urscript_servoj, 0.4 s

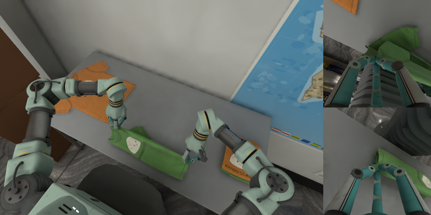R joints 95 35 -102 97 -101 115 113, 410 -173 112, -45 -1 -89, 0 100 -1, 3, tips 0 -6 148, 10 6 147, -9 6 146. L joints 90 44 -87 110 -117 123 -6, 405 211 132, -27 0 -96, 83 -51 -23, 4, tips 0 6 147, 10 -7 148, -9 -8 146. Torso joints 260. Base. Camera 160 -128 888, 49 21 -85, 43 -90 3
servoj([1.6663, 0.6037, -1.7818, 1.6991, -1.7715, 2.0048, 1.9736]) # right
rq_move(250) # right
set_thumb([0.000, -0.006, 0.148]) # right
set_index([0.010, 0.006, 0.147]) # right
set_middle([-0.009, 0.006, 0.146]) # right
servoj([1.5763, 0.7762, -1.5206, 1.9203, -2.0423, 2.1450, -0.1035]) # left
rq_move(249) # left
set_thumb([0.000, 0.006, 0.147]) # left
set_index([0.010, -0.007, 0.148]) # left
set_middle([-0.009, -0.008, 0.146]) # left
set_torso([0.260])
set_base([0.000, 0.000, 0.0000])

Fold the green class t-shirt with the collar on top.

servoj([1.6143, 0.5287, -1.8417, 1.5010, -1.7471, 2.0443, 1.8151]) # right
rq_move(206) # right
set_thumb([0.000, 0.020, 0.130]) # right
set_index([-0.020, -0.011, 0.123]) # right
set_middle([0.019, -0.011, 0.123]) # right
servoj([1.5209, 0.7268, -1.5758, 1.7624, -2.0499, 2.1062, -0.2002]) # left
rq_move(207) # left
set_thumb([0.000, -0.019, 0.130]) # left
set_index([-0.021, 0.012, 0.122]) # left
set_middle([0.018, 0.010, 0.124]) # left
set_base([0.000, 0.000, -0.0002])
